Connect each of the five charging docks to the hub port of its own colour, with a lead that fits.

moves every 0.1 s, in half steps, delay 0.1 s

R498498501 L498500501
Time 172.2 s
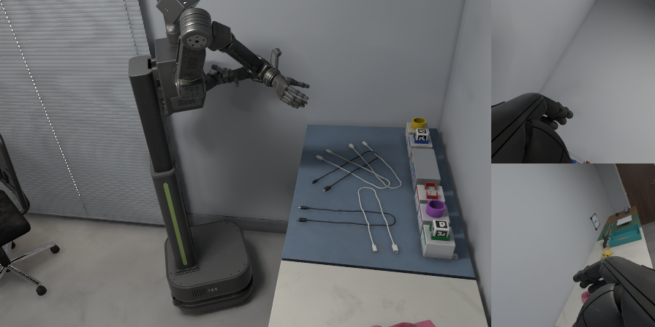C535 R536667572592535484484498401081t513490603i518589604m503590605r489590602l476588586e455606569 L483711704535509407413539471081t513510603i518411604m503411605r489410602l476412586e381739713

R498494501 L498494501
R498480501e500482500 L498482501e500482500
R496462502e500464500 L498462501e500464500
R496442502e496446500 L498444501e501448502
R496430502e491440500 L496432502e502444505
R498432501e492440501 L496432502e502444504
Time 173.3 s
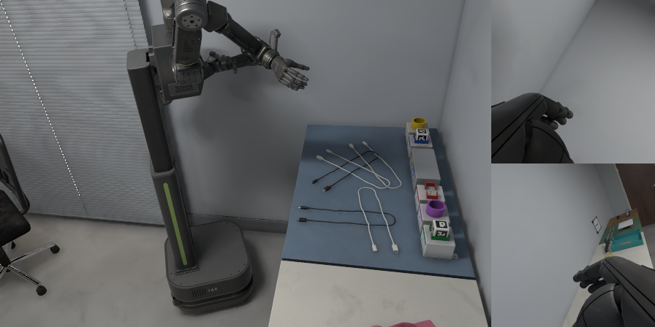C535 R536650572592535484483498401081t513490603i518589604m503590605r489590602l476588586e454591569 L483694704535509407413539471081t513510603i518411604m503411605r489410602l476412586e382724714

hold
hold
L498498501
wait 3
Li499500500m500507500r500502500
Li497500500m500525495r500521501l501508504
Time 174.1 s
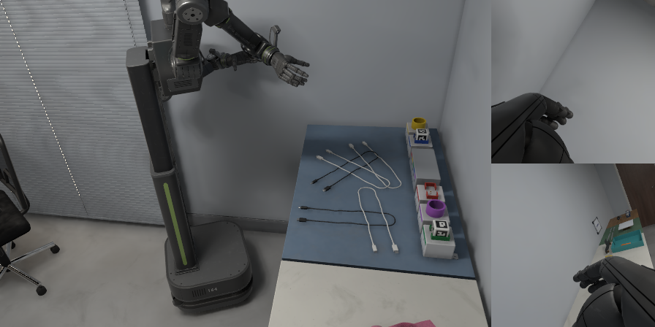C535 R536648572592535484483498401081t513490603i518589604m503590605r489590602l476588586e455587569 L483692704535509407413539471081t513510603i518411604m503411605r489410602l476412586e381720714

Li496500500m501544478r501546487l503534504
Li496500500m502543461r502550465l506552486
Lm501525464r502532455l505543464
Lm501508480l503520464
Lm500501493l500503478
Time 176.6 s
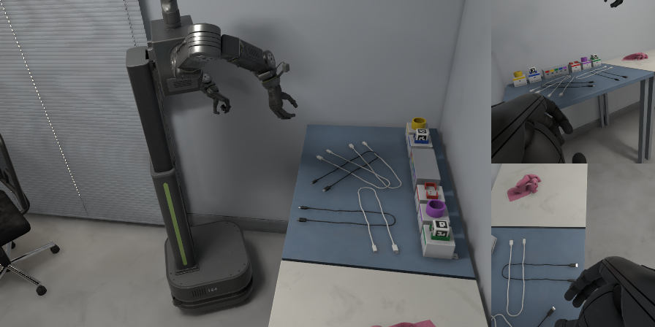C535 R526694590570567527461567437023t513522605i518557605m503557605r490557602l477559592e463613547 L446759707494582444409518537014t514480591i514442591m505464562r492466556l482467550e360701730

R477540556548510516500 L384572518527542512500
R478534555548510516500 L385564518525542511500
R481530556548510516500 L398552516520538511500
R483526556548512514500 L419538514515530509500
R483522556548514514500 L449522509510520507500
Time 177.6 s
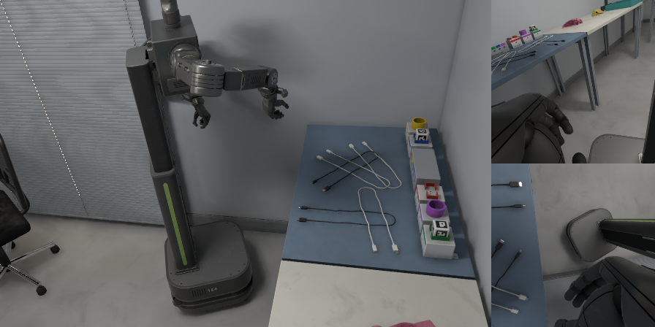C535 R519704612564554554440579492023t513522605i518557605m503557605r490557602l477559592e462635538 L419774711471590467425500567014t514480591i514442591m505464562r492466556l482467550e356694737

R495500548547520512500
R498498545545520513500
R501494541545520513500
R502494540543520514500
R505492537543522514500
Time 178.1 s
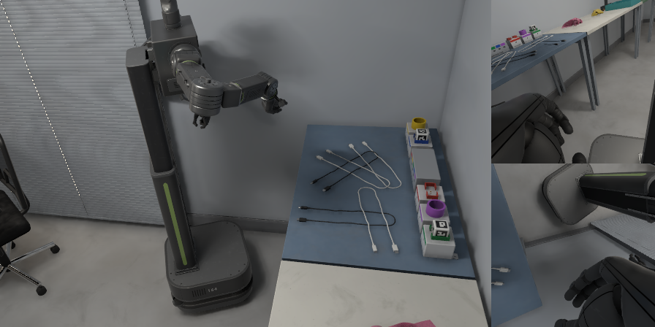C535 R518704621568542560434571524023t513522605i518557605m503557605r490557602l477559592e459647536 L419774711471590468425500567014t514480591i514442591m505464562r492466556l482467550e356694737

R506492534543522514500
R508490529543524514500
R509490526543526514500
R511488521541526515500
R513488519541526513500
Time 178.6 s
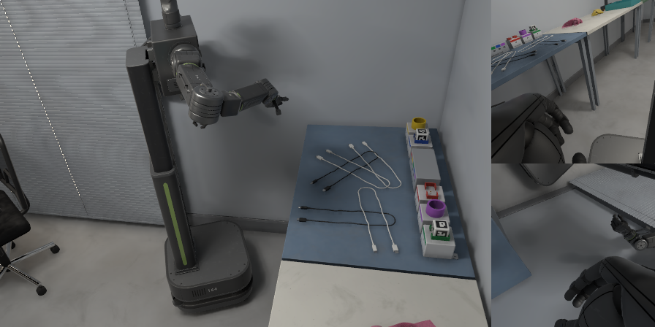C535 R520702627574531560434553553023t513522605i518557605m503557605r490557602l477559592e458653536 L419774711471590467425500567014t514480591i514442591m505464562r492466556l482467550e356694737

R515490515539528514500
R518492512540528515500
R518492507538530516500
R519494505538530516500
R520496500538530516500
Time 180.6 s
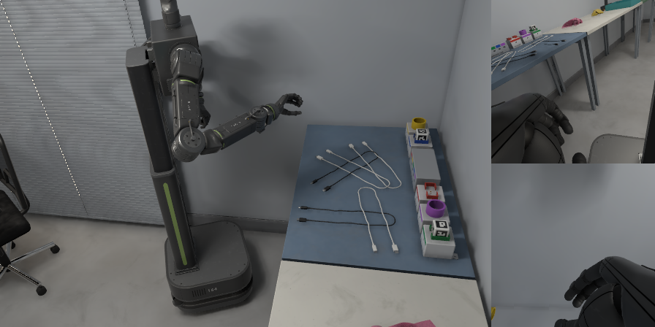C535 R534710619590542511511454588023t513522605i518557605m503557605r490557602l477559592e436694546 L419774711471590467425500567014t514480591i514442591m505464562r492466556l482467550e356694737

R498548477526532530500e471530524
R495552478526532530500e472526521
R490554478524530531500e472524521
R487556480525530533500e471524524
R482558484525528533500e471524524
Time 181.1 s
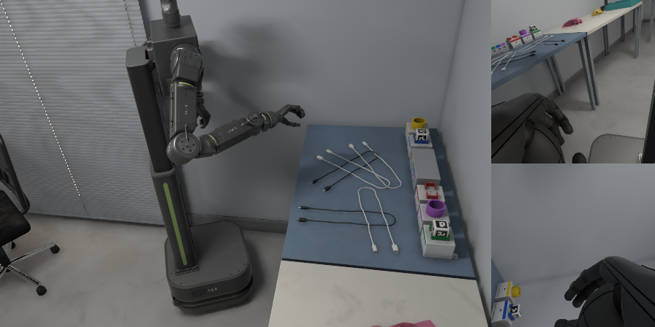C535 R533719614582557502536444575023t513522605i518557605m503557605r490557602l477559592e431699550 L419774711471590467425500567014t514480591i514442591m505464562r492466556l482467550e356694737

R479560487526528534500
R475564489526528534500
R472564491524528535500
R469564494524526535500
R466564497525526537500
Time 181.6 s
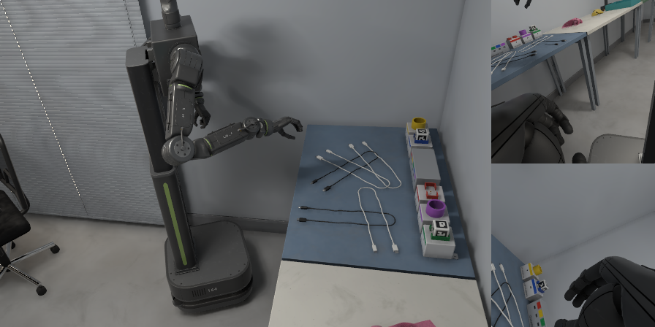C535 R529732611567574499562444555023t513522605i518557605m503557605r490557602l477559592e426703555 L419774711471590467425500567014t514480591i514442591m505464562r492466556l482467550e356694737

R461564502525524537500
R459566505526524539500
R454564509526522539500
R451564513526522539500
R449562518526520539500
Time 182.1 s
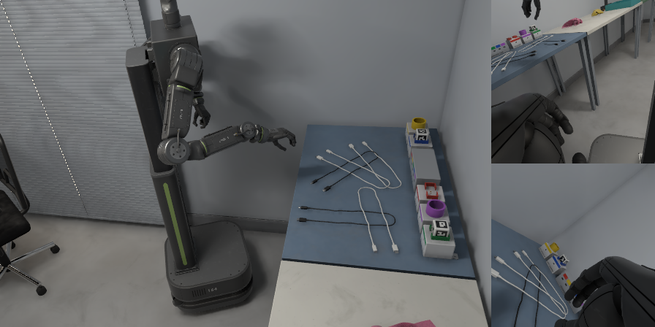C535 R520746612544590505584457532023t513522605i518557605m503557605r490557602l477559592e420707560 L419774711471590467425500567014t514480591i514442591m505464562r492466556l482467550e356694737

R446560522526518539500
R444556527526518539500
R441554530527518541500
R439550536528516540500e488504512
R438546538528514538500e489502509
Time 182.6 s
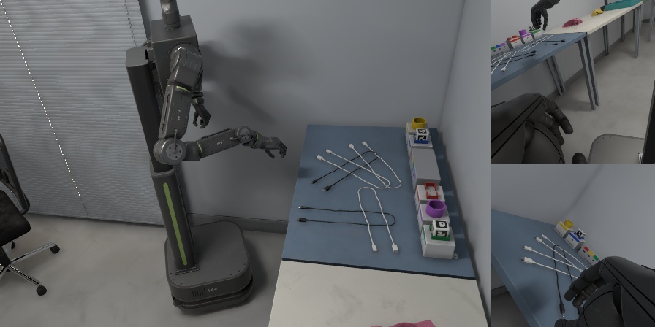C535 R509757616523596516595474515023t513522605i518557605m503557605r490557602l477559592e416708563 L419774711471590467425500567014t514480591i514442591m505464562r492466556l482467550e356694737

R444538538526512534500
R453530532522510530500
R468520523513506520500
R483510512
hold
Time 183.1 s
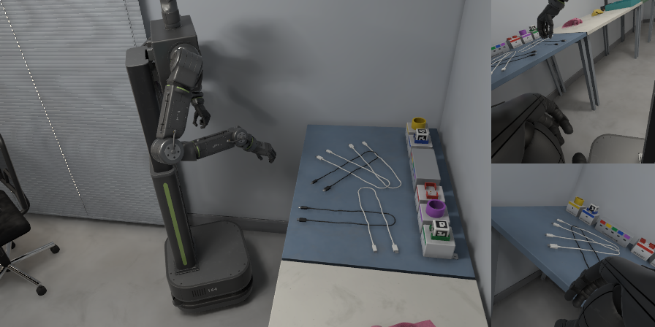C535 R498765624503595531600496504023t513522605i518557605m503557605r490557602l477559592e414709565 L419774711471590467425500567014t514480591i514442591m505464562r492466556l482467550e356694737

hold
hold
R495504504503502503500
R489506509505502507500
R489506509505502507500
hold
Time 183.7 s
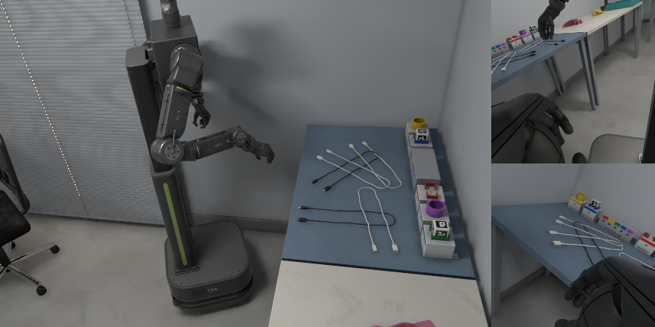C535 R496766624501595533600498504023t513522605i518557605m503557605r490557602l477559592e414709565 L419774711471590467425500567014t514480591i514442591m505464562r492466556l482467550e356694737

hold
hold
hold
B501499498
B506496491
B512491481
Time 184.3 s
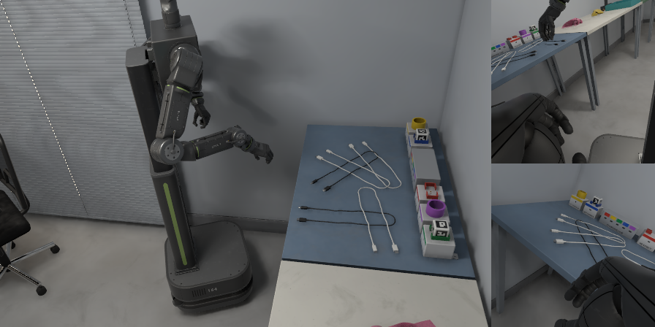C535 R495766625499594534600500503023t513522605i518557605m503557605r490557602l477559592e414709565 L419774711471590468426500567014t514480591i514442591m505464562r492466556l482467550e358694737

B519486469
B525481459
L507498496500500500500 B531477450
B536472442
B540469435
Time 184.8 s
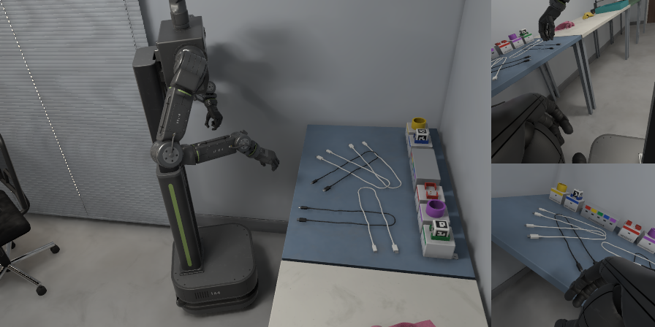C535 R503766610503594534600500491023t513522605i518557605m503557605r490557602l477559592e415709559 L436774704467590471434500575014t514480591i514442591m505464562r492466556l482467550e378694737

B544465428
B546463423
B548461419
B550460416
B551459415
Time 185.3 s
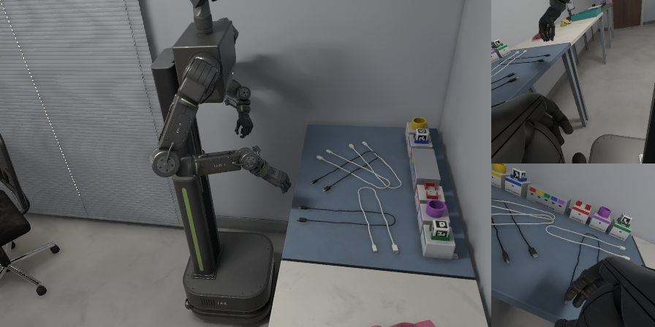C535 R512766572512594532594500466023t513522605i518557605m503557605r490557602l477559592e414709546 L473774681461590480455500590014t514480591i514442591m505464562r492466556l482467550e424694727

B550459416
B549459418
B548461421
B545464425
B541467431
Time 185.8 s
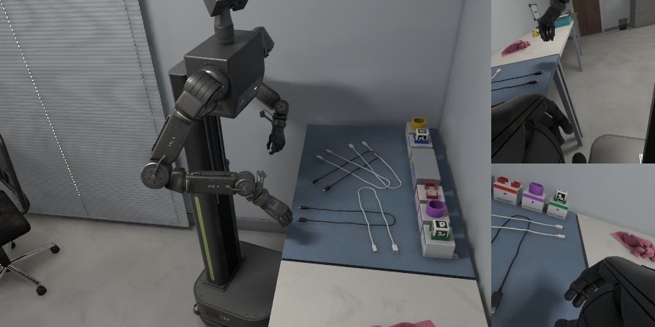C535 R510766523521594526578500437023t513522605i518557605m503557605r490557602l477559592e408709530 L508774639457590494487500599014t514480591i514442591m505464562r492466556l482467550e480694696

L497500503 B538470437
B533475446
B528479455
B522484464
B516488474
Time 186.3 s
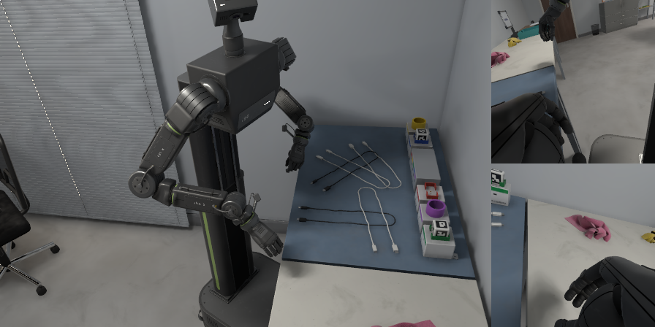C535 R501766497526594522565500424023t513522605i518557605m503557605r490557602l477559592e403709524 L520774611456590502505500600014t514480591i514442591m505464562r492466556l482467550e501694676

B509493485
hold
hold
hold
hold
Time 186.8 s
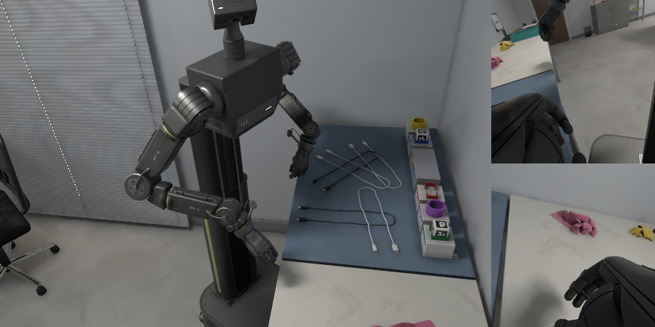C535 R498766490527594521561500421023t513522605i518557605m503557605r490557602l477559592e401709522 L523774603456590504510500599014t514480591i514442591m505464562r492466556l482467550e507694669

hold
hold
E504500
E519501
E545503
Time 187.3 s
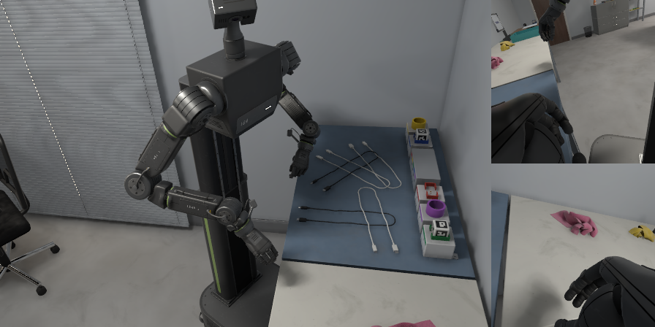C535 R498766490527594520561500421023t513522605i518557605m503557605r490557602l477559592e401709522 L523774603456590504510500599014t514480591i514442591m505464562r492466556l482467550e507694669

E577505
E608507
E634509
E654510
E666510
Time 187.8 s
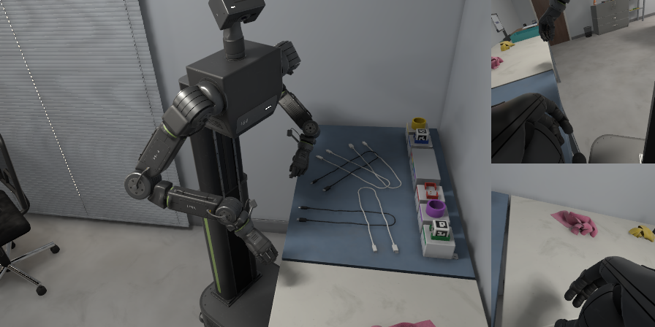C535 R498766490527594520561500421023t513522605i518557605m503557605r490557602l477559592e401709522 L523774603456590504510500599014t514480591i514442591m505464562r492466556l482467550e507694669

E669510
E664510
E650510
E628509
E600507
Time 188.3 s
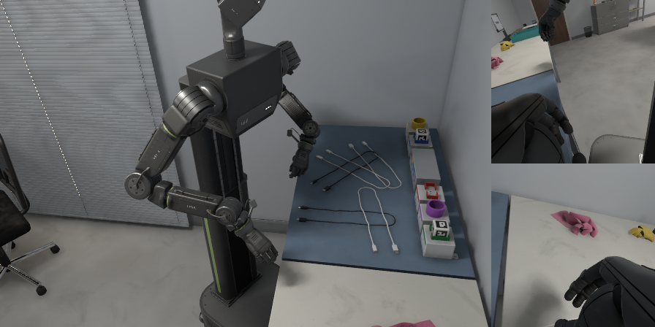C535 R498766491527594520561500421023t513522605i518557605m503557605r490557602l477559592e401709522 L523774603456590504510500599014t514480591i514442591m505464562r492466556l482467550e507694669

E567504
hold
hold
hold
hold
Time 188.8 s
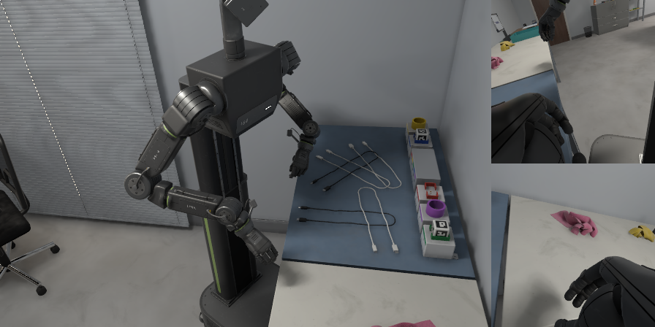C535 R498766491527594520561500421023t513522605i518557605m503557605r490557602l477559592e401709522 L523774603456590504510500599014t514480591i514442591m505464562r492466556l482467550e507694669

hold
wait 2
L516500500500492500500
L533500501500484500500
L557500503500472500500
L574500503500462500500
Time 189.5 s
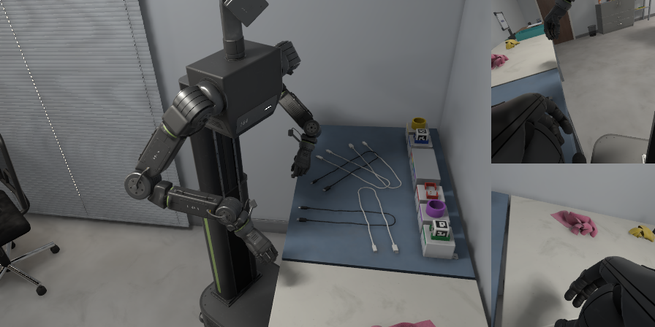C535 R498766491527594520561500421023t513522605i518557605m503557605r490557602l477559592e401709522 L525774603456590502506500600014t514480591i514442591m505464562r492466556l482467550e507694669

L585502506500456500500
L592502506500454500500
L592502506500452500500
L592502504500452500500
L592502504500452500500
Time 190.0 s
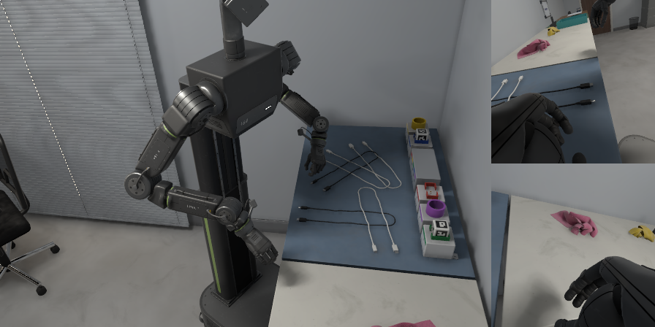C535 R498766491527594520561500421023t513522605i518557605m503557605r490557602l477559592e401709522 L542775604457590489476500597014t514480591i514442591m505464562r492466556l482467550e507696667

L590504504502452499500
L590508504502454499500
L586516503502454499500
L571526497500460500500
L554534492500466500500
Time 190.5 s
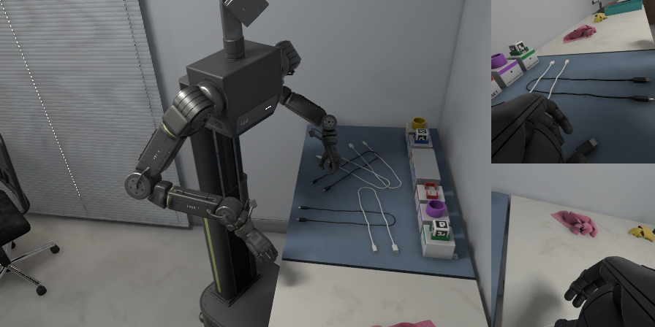C535 R498766491527594520561500421023t513522605i518557605m503557605r490557602l477559592e401709522 L560776605463590477447500585014t514480591i514442591m505464562r492466556l482467550e509701664

L528538489501476498500
L509536490
L500526492501494498500
hold
hold
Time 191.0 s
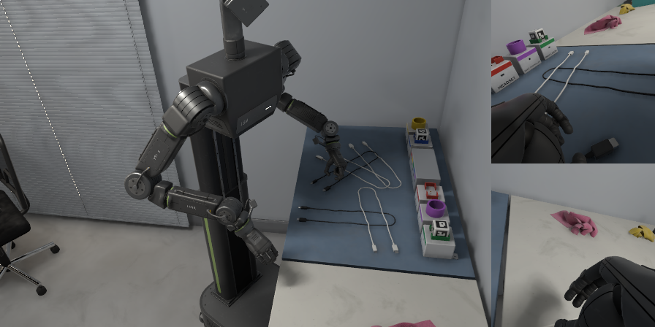C535 R498766490527594520561500421023t513522605i518557605m503557605r490557602l477559592e401709522 L565783603466590472436500577014t514480591i514442591m505464562r492466556l482467550e509706659

hold
hold
L493510494
L489524487500502500500
L481540478
L478548473
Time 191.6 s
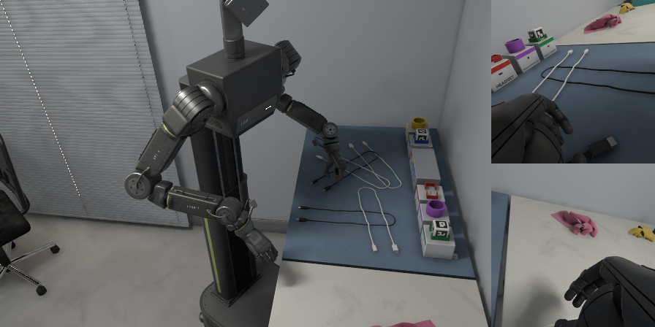C535 R498766491527594520561500421023t513522605i518557605m503557605r490557602l477559592e401709522 L564785602466590472436500577014t514480591i514442591m505464562r492466556l482467550e509707658

L478548475
L482540481
L489528489
L493518494
hold
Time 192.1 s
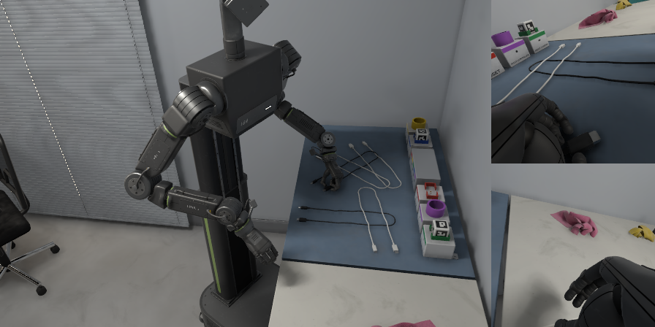C535 R498766490527594520561500421023t513522605i518557605m503557605r490557602l477559592e401709522 L561793598466590472437500577014t514479591i514442591m505464562r492466556l482467550e508711653

hold
Lt500501501
hold
Lt500502501i499500501
L496508499t499502502
L496506499i499499502
L496504499
L496502499
hold
Lt500502502i499498502
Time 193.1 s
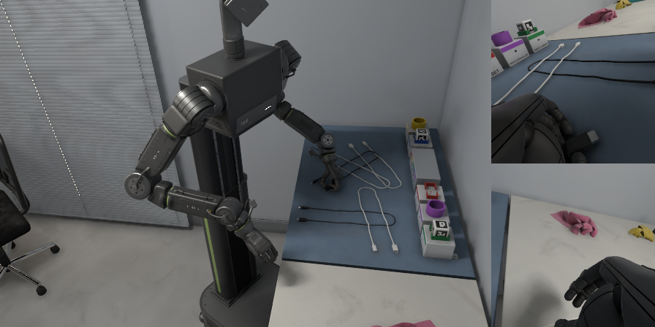C535 R498766491527594520561500421023t513522605i518557605m503557605r490557602l477559592e401709522 L561793597466590472437500577014t514479590i514442591m505464562r492466556l482467550e508711653

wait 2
Lt501496501i501505501
L498502499t501495500i501505500
Li501505500
Li501505500
Li500505500
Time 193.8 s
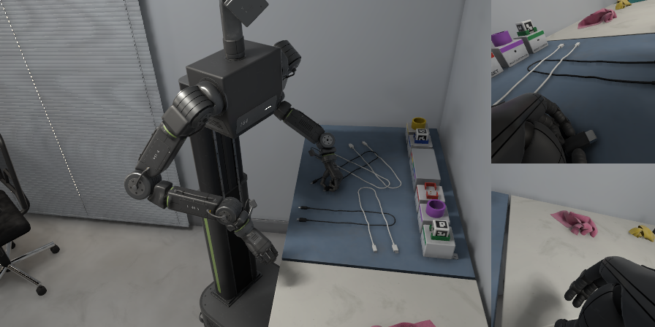C535 R498766490527594520561500421023t513522605i518557605m503557605r490557602l477559592e401709522 L560793597466590472437500577008t515476591i515447592m505464562r492466556l482467550e508711653

Lt499498500i500505500
Lt499500499i500501499
L499502502t500497498i501504497m500500498r500500498l501500498
Lt500493497i501507496m500500497
Lt500496498i500504498r500500497l501500498
Lt500499499i500502499m500500497l500500498
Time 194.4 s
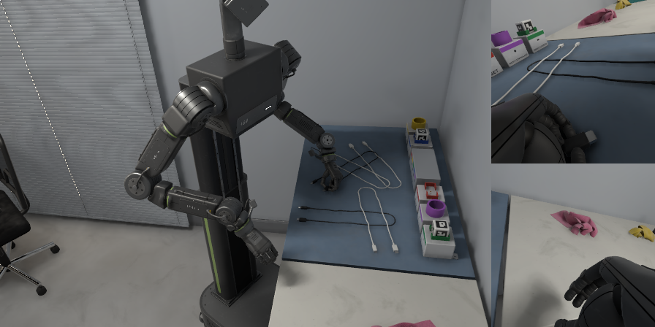C535 R498766490527594520561500421023t513522605i518557605m503557605r490557602l477559592e401709522 L560793597466590472437500577005t515475590i515450591m505463561r492466554l482467549e508711652

L500502500r500500498l500500498
Lm500500497r500500498l500500498
Lt500499500r500500498l500500498
Lt500498500i501503499m500500497r500500498
L500502500t500497499i501504498r500499498l500499498
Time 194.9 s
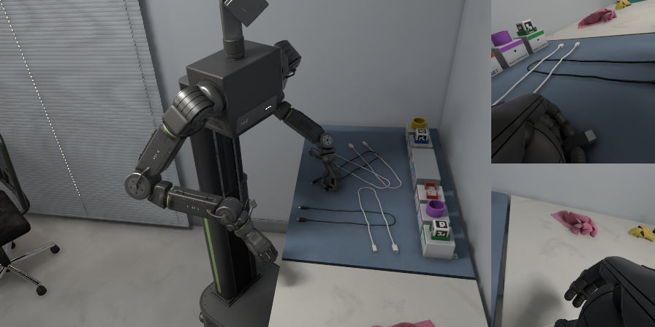C535 R498766490527594520561500421023t513522605i518557605m503557605r490557602l477559592e401709522 L560793597466590472437500577006t515475590i515450591m505463556r492467551l482467546e508711652

Lt500496498i501505498m500500498
Lt500495498i501506497m500499498r500499498
Li501507497l500499499
Lt500494498r500499499l500499499
Lt500493497i501509496
L500504500r500499499
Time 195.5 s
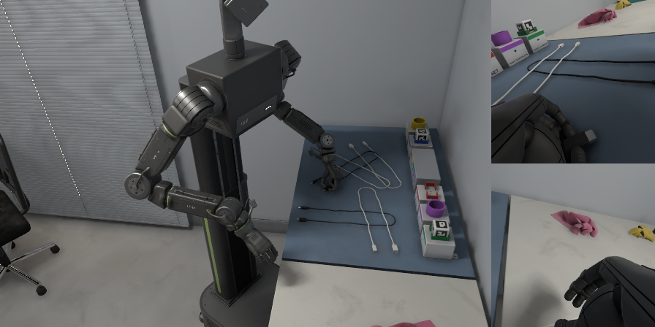C535 R498766490527594520561500421023t513522605i518557605m503557605r490557602l477559592e401709522 L560793597466590472436500577006t515474590i516450591m505462553r492465548l482465543e508711652

Lt500492497
hold
hold
L502476501t500488495i502512494
L501454502500496500500i503513493
L507434504500484500500i502512494
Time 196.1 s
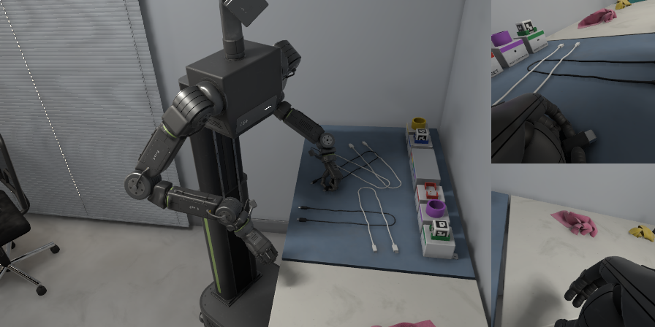C535 R498766490527594520561500421023t513522605i518557605m503557605r490557602l477559592e401709522 L560792597466590472436500577006t515474590i515450592m505462553r492464547l482465543e507710654

L514432508500468500500t501493497i502508496r499499499
L524438511500456500500t501491496i502509495
L535446516498450499500t501490495i502511494
L544456520498448499500t501489495
L552468522500448500500t501487494i503513493e473498491
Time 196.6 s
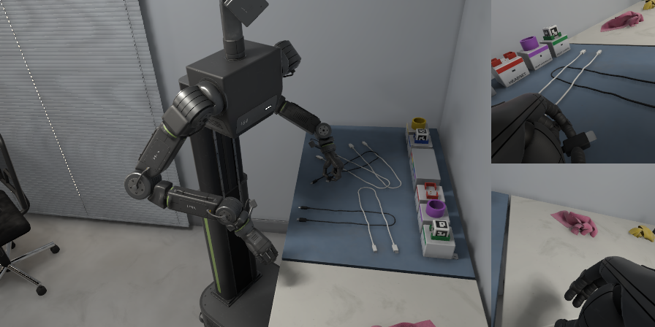C535 R498766491527594520561500421023t513522605i518557605m503557605r490557602l477559592e401709522 L564781599472590466422500563006t515474590i515450592m505462553r491464547l482465543e501706656

L558480524500448500500i503513492e484502490
L561488527500448500500t501489495i503512494e494506490
L561494527501448498500t501490495i502510494e499508489
L563498527501448498500t501491496i500509495e502514486
L564502525501448498500t501493497i496507496e502520478
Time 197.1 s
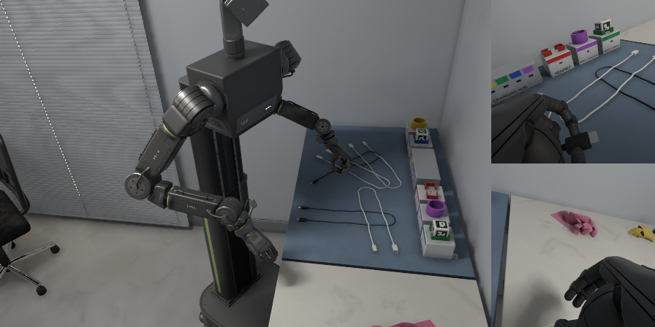C535 R498766490527594520561500421023t513522605i518557605m503557605r490557602l477559592e401709522 L576776604487590458404500529005t514474590i518451592m505462553r491464547l482465543e498706654

L564504525501448498500t501491496i500509495e501526467
L564504525501448498500t501490496i501510494e499532456
L562504525500448500500t501488495i502512493e500536448
L562504525500448500500t502487494i503513492e503538443
L562504525500448500500t502486493e507540438
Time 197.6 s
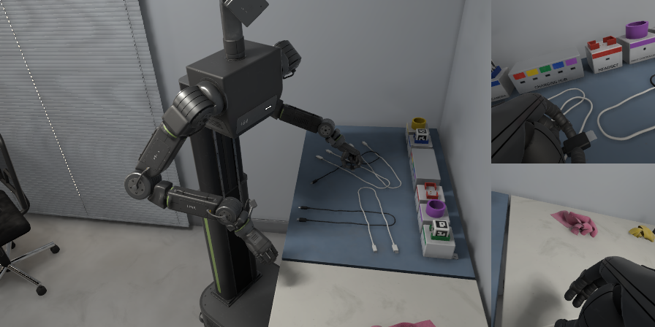C535 R498766490527594520561500421023t513522605i518557605m503557605r490557602l477559592e401709522 L588777609502590456400500497005t515475591i516450592m505462553r491464547l482465543e498711649

L562504525501448498500e513538437
L562504525501448498500e517538436
L562504525501448498500e525536436
L564504525502448499500e531534438
L562506523502446501500e539532440
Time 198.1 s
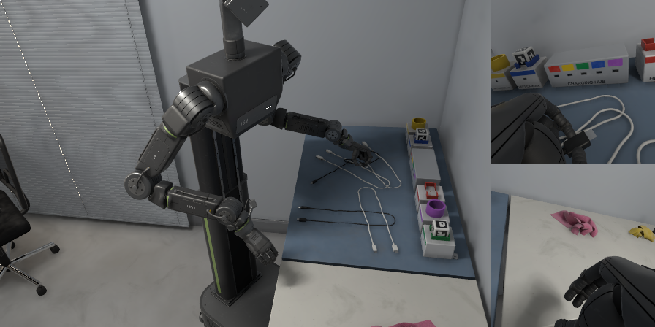C535 R498766490527594520561500421023t513522605i518557605m503557605r490557602l477559592e401709522 L602778614518590460408501460005t516475591i515451592m505462553r491464547l482465543e502719635

L562504523502446501500e546530446
L562506523500446500500e551526450
L563506521500448500500e558522455
L563506521501448498500e565518460
L563506519502448499500e571514465
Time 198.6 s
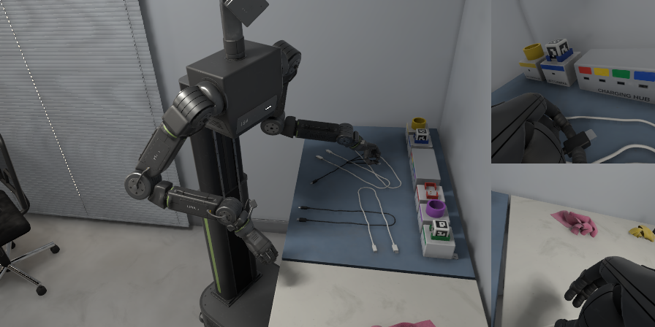C535 R498766490527594520561500421023t513522605i518557605m503557605r490557602l477559592e401709522 L615779619531590469428500430005t516475591i515451592m505462553r491464547l482465543e513724626

L566508518502448499500e578510471
L567510514502448501500e587506476
L566512510500448500500e595502480
L564514507500448500500e597496479
L559514505501452498500e593492469
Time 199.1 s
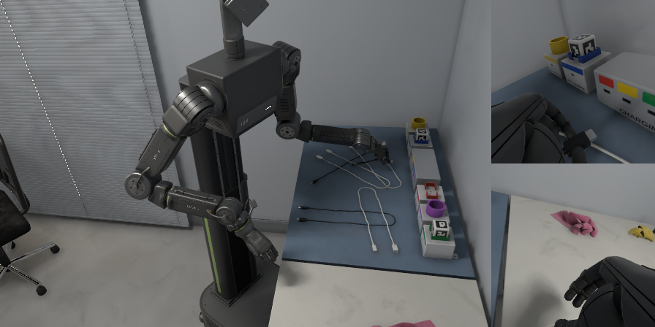C535 R498766490527594520561500421023t513522605i518557605m503557605r490557602l477559592e401709522 L627781622539590480454501411005t516475591i515451592m505462553r491464547l482465543e526726622

L553514502502460499500e585490461
L546514498502474499500
L539516494502486501500
L526510497500494500500t500486493
L513506497t500488494i503512492
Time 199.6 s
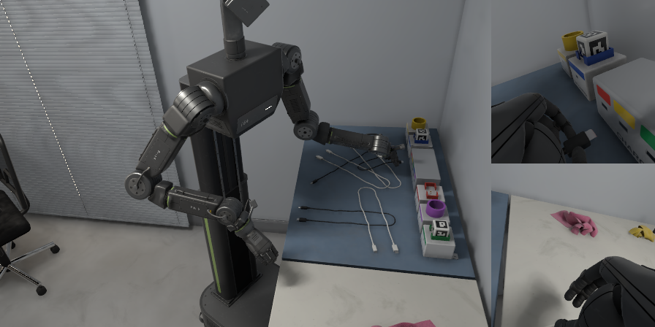C535 R498766490527594520561500421023t513522605i518557605m503557605r490557602l477559592e401709522 L638784623544590492477502403005t516475591i515451592m505462553r491464547l482465543e542724615

Lt499492496i502509495m500500499
Lt499494497i502507496
hold
hold
hold
